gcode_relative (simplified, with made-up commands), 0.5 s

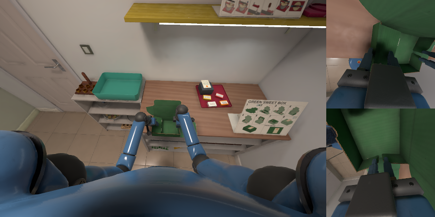R 478 -95 931, 1 -1 -100, 100 0 1, 20. L 473 97 931, 25 -29 -92, 0 -95 30, 45. Base. Camera 98 5 1735, 55 3 -83, 5 -100 0

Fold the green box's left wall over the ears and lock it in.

T1 G91 G1 X0.0 Y0.0 Z0.0 A0.0 B0.0 C0.0 S21.7
T2 G91 G1 X5.7 Y1.0 Z-20.0 A13.2 B-8.8 C0.5 S44.8
